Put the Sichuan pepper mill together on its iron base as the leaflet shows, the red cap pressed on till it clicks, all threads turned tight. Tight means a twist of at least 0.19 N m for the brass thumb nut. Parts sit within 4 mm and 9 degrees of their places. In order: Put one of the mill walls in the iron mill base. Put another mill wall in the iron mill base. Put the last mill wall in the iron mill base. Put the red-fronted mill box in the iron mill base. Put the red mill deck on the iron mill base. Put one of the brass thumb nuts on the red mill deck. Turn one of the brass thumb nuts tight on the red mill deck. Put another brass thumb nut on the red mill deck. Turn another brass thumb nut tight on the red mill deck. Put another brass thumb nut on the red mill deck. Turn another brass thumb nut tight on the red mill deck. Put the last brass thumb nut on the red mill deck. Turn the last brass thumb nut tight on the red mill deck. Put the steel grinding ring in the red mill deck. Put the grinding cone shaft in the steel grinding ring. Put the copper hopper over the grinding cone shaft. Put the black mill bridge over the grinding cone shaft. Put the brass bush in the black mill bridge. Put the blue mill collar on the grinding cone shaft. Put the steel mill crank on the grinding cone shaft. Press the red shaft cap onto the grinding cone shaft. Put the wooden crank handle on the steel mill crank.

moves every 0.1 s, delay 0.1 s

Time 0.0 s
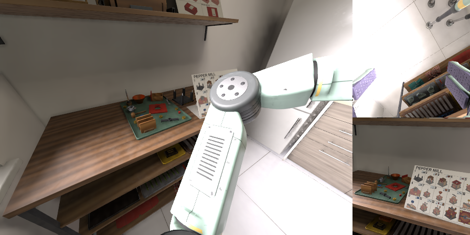C535 R607559270500600500400500506120e534531312

hold
B502499502
B509496506
B518493511
B528489517
B537486522
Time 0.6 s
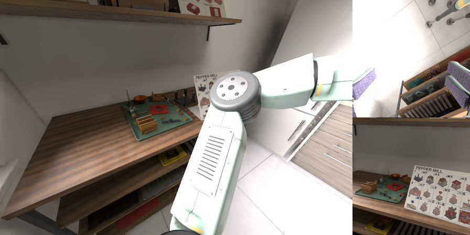C535 R607559270500600500400500506120e534531311

B544484527
B550482531
B554479534
B559478536
B563477539
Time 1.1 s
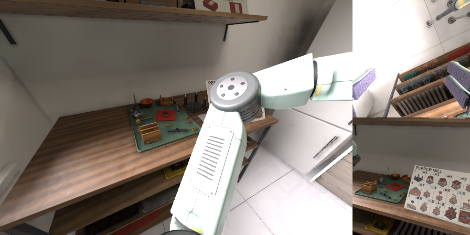C535 R607559270500600500400500506120e534531309

B564477539
B565476540
B563477539
B561478538
B557479536
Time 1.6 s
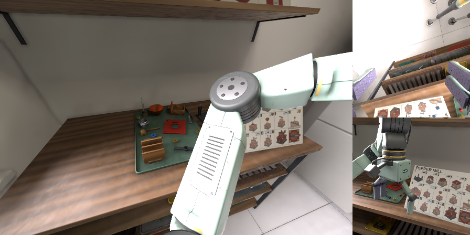C535 R607559270500600500400500506120e534531309

B552481532
B545483528
B538485524
B529488518
B521492513
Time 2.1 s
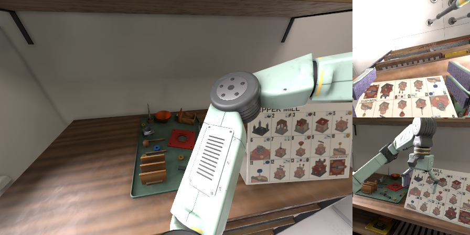C535 R607559269500600500400500506120e534531310

B512495508
hold
hold
hold
hold
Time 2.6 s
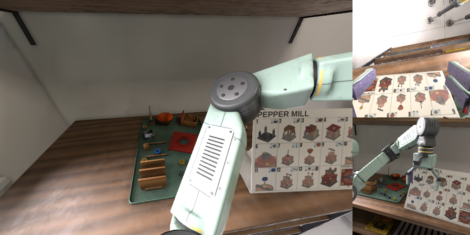C535 R607559270500600500400500506120e534531313

hold
hold
R489503504500496500460e496510510
R475507510500490500460e484515518
R460510518500484500460
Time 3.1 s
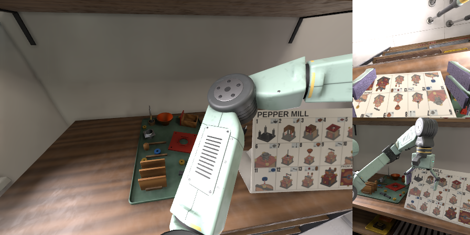C535 R603560271500600500400500501118e533533314

R449512522500480500460
R441515524500477500460
R438516525500476501460
R439516525499476502460
R440516524499477501460
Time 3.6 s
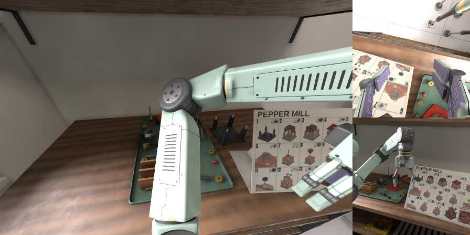C535 R574568283501600501407501462076e504538324

R441515524500477501460e426511493
R443514523500478501460e429512487
R443515523499478502467e433519484
R440516525499477502500
R439515525500476501500
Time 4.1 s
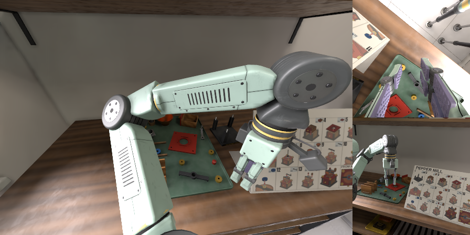C535 R542576296501600500431500427030e465547321

R440515524500476501500e433521458
R440516524500476501500e432503435
R438516525500476501500e438489416
R438515525500476501500e452484411
R440515524500477501500e468496429
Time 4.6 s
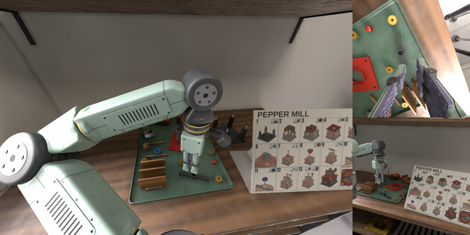C535 R510585309501600499470500405020e429554292

R441515525501477501500e478503443
R442515525501477501500e485501449
R450512520501481501500e491501462
R465508514501487501500
R479505509500492501500
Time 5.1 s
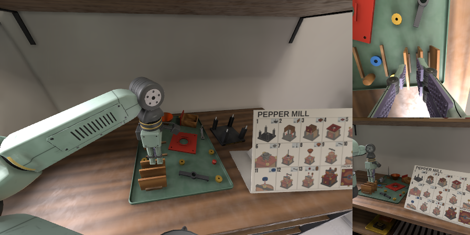C535 R480592321501600500508500400020e417554262

R492502504
hold
hold
R503510500501500500500
R504519500501499500500
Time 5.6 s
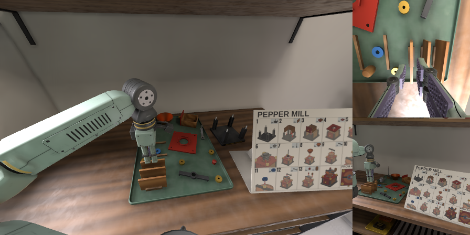C535 R477594322500600500513500401020e417555259

R503520501
R501516500
R500508500
hold
R500500500
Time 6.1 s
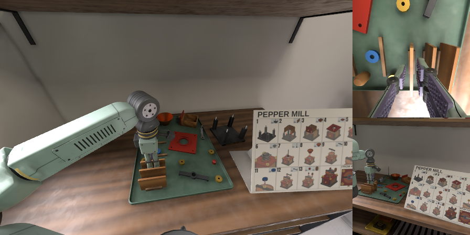C535 R478602322500600500514500401020e416559259

hold
R500500500500500500480
hold
hold
hold
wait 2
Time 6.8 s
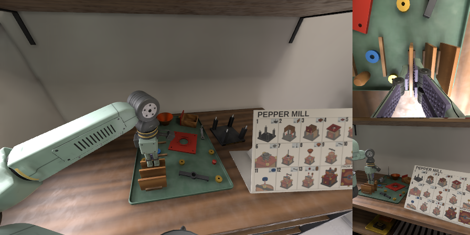C535 R478602322500600500514500401005e416559259

hold
hold
hold
hold
R500488500
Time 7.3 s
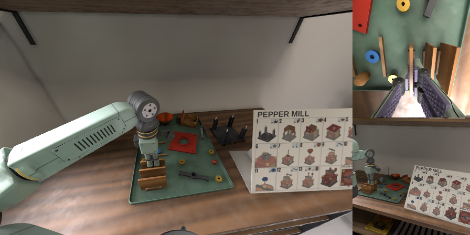C535 R478602322500600500514500401005e416559259

R502476501500499500500
R510474505500494500500
R521478511500488500500
R536482519500482500500e519471532
R548485525500477500500e525475547
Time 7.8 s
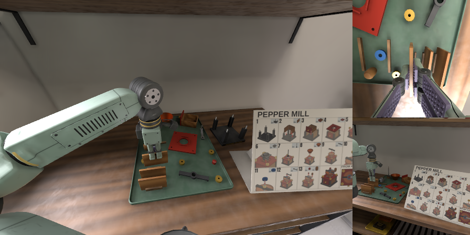C535 R482592325500600500523500403005e419551263

R553488527500476500500e528485556
R555488528501476499500e531494559
R556487528501475499500e535498559
R555487527501475499500e539497552
R554487528501476500500e543499549
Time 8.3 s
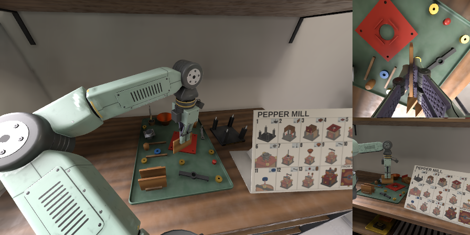C535 R511584339500600500563500422005e436543293

R555488528501475500500e548495542
R556488529501475499500e551497539
R554487528501476499500e552496532
R555488528501475500500e556497529
R555491528501475500500e558502526
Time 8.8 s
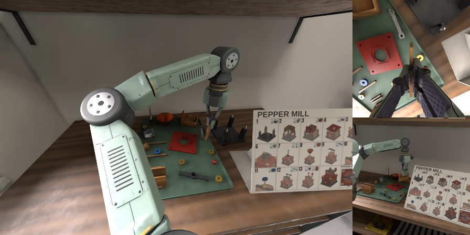C535 R541577354500600499591500459005e463540316

R556495529501475500500e560502521
R555500529501476500500
R553502528502476500500
R550504526502478500500
R539505521502483499500
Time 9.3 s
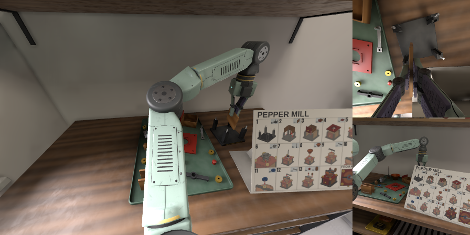C535 R570574369499600499600501503005e497540326

R527505515502488499500
R513503509501493500500
hold
hold
hold
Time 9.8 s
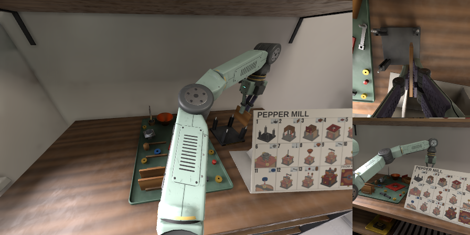C535 R583576376499600500597501523005e513542326

hold
hold
R501502504
R504505509
R506509512
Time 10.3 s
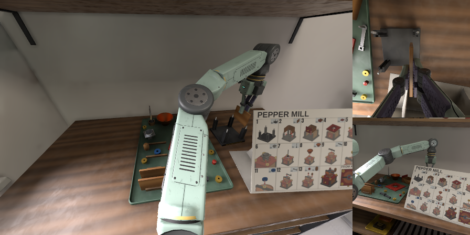C535 R583576377499600500597501523005e514543326

R507514513501499500500
R504520508
R501526503
R500530501500500499500
R500530500
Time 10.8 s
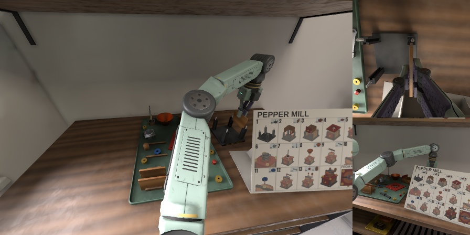C535 R585587381499600501597501524005e516547328

R500526500
R500522500
R500516500
R500510500
R500504500
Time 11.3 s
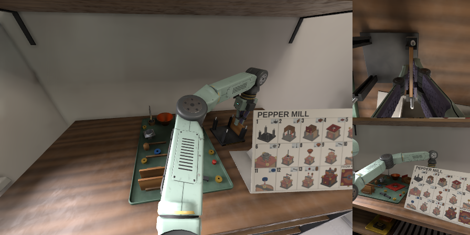C535 R585599381500600500597500524005e512553331

hold
hold
R500500500500500500512
hold
hold
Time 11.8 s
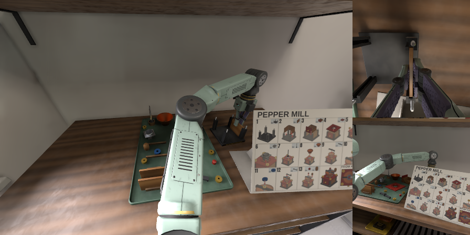C535 R585600381500600500597500524009e511553331

hold
hold
hold
R500484500
R498469499500501500500
R490468492500506500503
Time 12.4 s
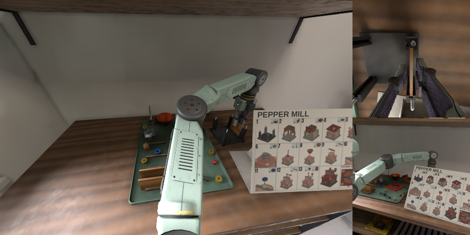C535 R585597381500600500597500524018e512552331

R479480486500512500500
R463489478500518500500
R451495470500522500500
R444497466499524500500
R444498465499525501500
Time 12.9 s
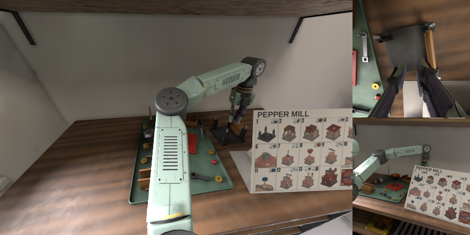C535 R571587372500600501600500499021e493545328

R444500465499525501500
R444501464498525501500e441510481
R444503464498525500500e443516479
R443505464499526500500e444519475
R443506464499526501500
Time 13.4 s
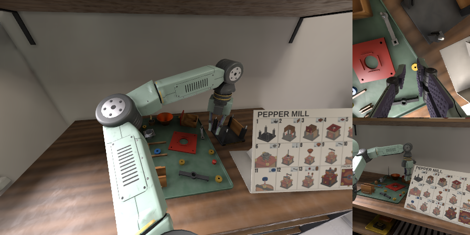C535 R540587352501600501589500454021e459548318

R444506465498525501500e450513464
R443506465498525501500e451503452
R443506464499525501500e454503445
R443506463499525501500e457503438
R444506465499525501500e463500431
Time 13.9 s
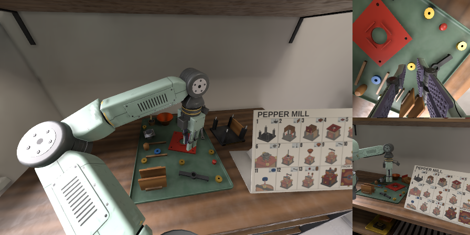C535 R510590333500600501558501418021e431554295

R444506465499525501500e469501426
R449505467498523500500e477504430
R459504474498519500500e486503442
R472503482499513501500e494500459
R485502491499507501500e498498477
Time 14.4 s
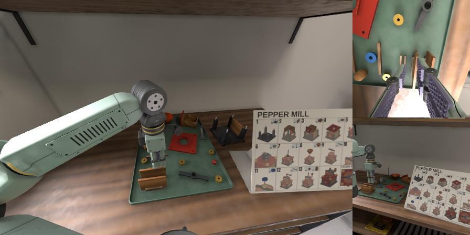C535 R483593316501600501519501402021e416556259

R495500497
R499500500
hold
R500502500
R500510500
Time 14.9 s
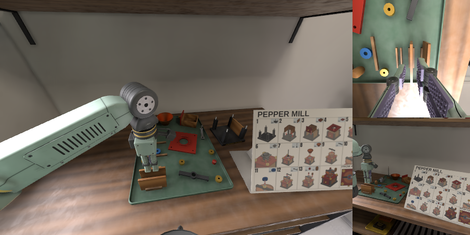C535 R479593314500600500513500401021e416555253

R500519500
R500521500
R500516500
R500509500
hold
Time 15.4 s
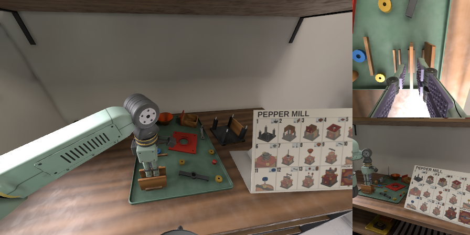C535 R479601314500600500513500401021e415559253

hold
R500499500500500500479
hold
hold
hold
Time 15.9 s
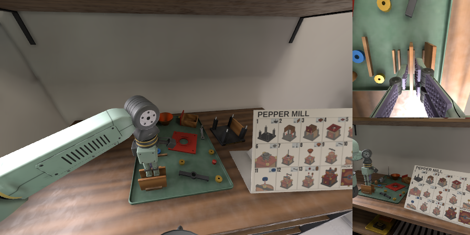C535 R479602314500600500513500401009e415559253

hold
hold
hold
hold
hold
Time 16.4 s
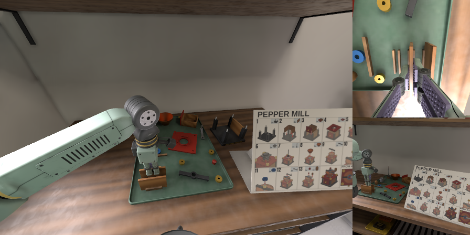C535 R479602314500600500513500401005e415559253

hold
R500488500
R502476501
R509474507500499500500
R518479516
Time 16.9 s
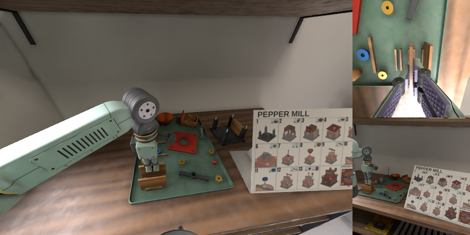C535 R480595314500600500513500401005e415557254

R531485527500499500500
R541489534
R546491539501498500500e528478556
R548491541e530490562
R548491540501499500500e533494558
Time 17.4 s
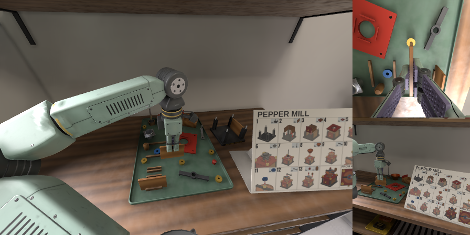C535 R499588331499600499516499401005e426544277

R547491540501499499500e537501557
R548490541501498499500e541502553
R548492541e544497545
R549491541501498500500
R548491540
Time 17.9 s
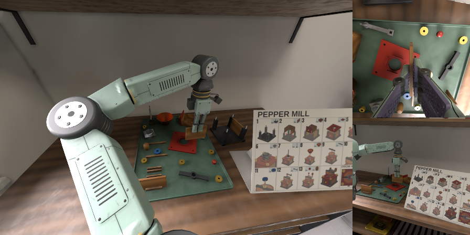C535 R525583353500600499518499402005e447543306

R547491540502499500500
R546492540502499500500
R547491541501498500500
R547492541501498499500
R547493541
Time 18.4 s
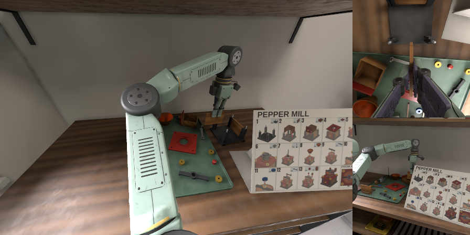C535 R551577375500600499522499402005e478541323

R543495537502499500500
R533499529
R523503521502499500500
R511504511
hold
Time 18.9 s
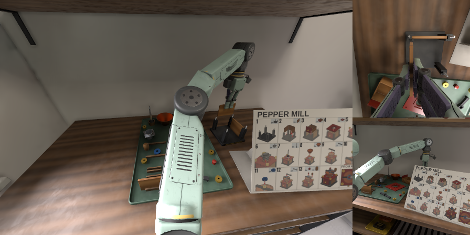C535 R570576390500600500523500403005e510544327

hold
hold
hold
hold
R500504500
R500509500
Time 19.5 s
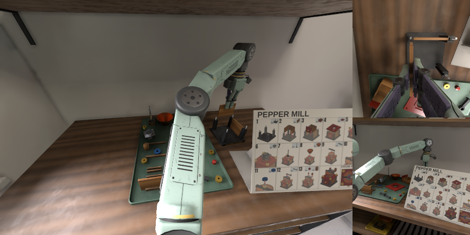C535 R570576390500600500523500403005e511545328

R500515500
R500519500
R500523500
R500526500
R500527500
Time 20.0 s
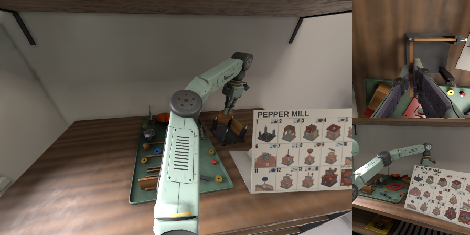C535 R570586390500600500523500403005e507548329

R500527500
R500523500
R500517500
R500512500
R500507500
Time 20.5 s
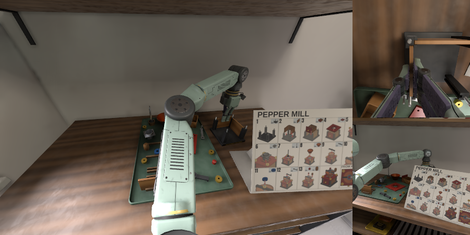C535 R570598390500600500523500403005e503553332

R500503500
R500501500
hold
hold
R500501500500500500512
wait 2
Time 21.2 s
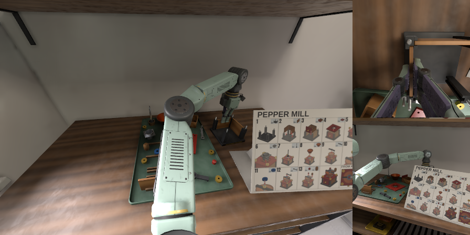C535 R570600390500600500523500403007e502554332

hold
hold
hold
R500483500
R499467499
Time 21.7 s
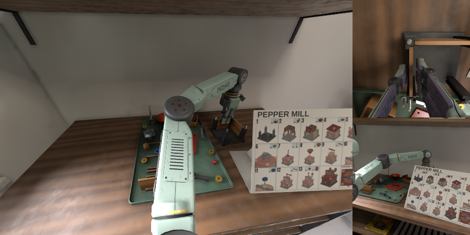C535 R570600390500600500523500403018e502554332

R494466494500500500503
R486477487500501500500
R473488475
R461495464499501500500
R455500458499502500500
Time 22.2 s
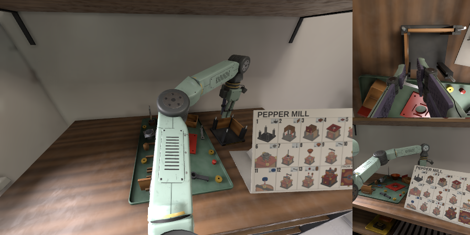C535 R563587384500600501523501403021e495547329

R452502455499502500500
R451504454
R451504453498502500500
R452504454
R452505455499501501500
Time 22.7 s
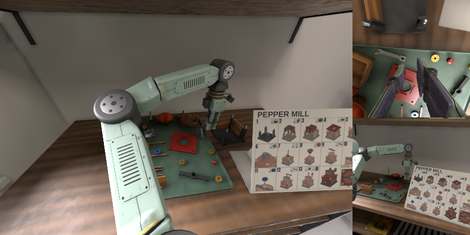C535 R538588360500600501519501402021e460543316

R451505453499502501500
R451505453498502500500
R452505455498502500500
R452505455
R452505454498501500500
